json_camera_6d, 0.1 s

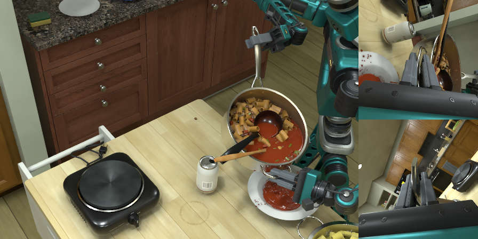R 229 -243 1553, -80 22 -55, -49 28 82, 14. L 276 161 1431, -83 -28 48, 17 -95 -26, 11. Camera 1241, 2 -74 -67
{"right": {"position": [0.229, -0.243, 1.553], "rotation": [-0.334, -0.935, 0.119, -0.492, 0.281, 0.824], "gripper": 0.014}, "left": {"position": [0.276, 0.161, 1.431], "rotation": [-0.524, 0.135, -0.841, 0.169, -0.951, -0.258], "gripper": 0.011}}

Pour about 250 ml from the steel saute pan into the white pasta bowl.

{"right": {"position": [0.231, -0.247, 1.548], "rotation": [-0.333, -0.934, 0.129, -0.504, 0.292, 0.813], "gripper": 0.000}, "left": {"position": [0.277, 0.154, 1.430], "rotation": [-0.527, 0.141, -0.838, 0.180, -0.945, -0.273], "gripper": 0.000}}
